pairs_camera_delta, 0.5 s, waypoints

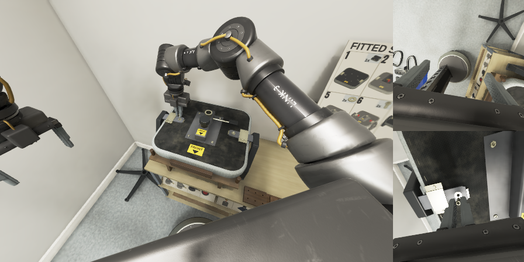R -90 -91 680, 0 64 76, 94 25 -21, 10. L -387 71 330, -9 74 66, 34 -60 72, 110. Base. Head -15 50. Camera 752, 0 -64 -77

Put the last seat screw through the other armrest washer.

R: position x=+1 y=+1 z=+2 rotation rx=+0.1 ry=+0.0 rz=+0.0 grip=-10 | L: position x=+0 y=+0 z=+0 | base forward=+0 left=+0 turn_left=+0.0
